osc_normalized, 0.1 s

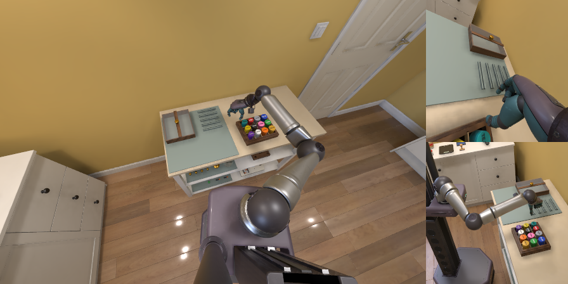R 625 44 117, 0 1 -100, 32 95 1, 37, tips 15 10 125, 15 81 125, 6 44 74, -10 40 66, -22 39 60. Base. Camera 11 155 812, 51 2 -86, 4 -100 0

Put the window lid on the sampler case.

[-0.006, 0.144, 0.001, -0.002, 0.001, 0.062, 0.41, 0.000, 0.000, 0.000, 0.000, 0.006, -0.002, 0.000, 0.000, 0.000, 0.000, 0.000, 0.000, 0.000, 0.000, 0.000, 0.000, 0.000, 0.000]
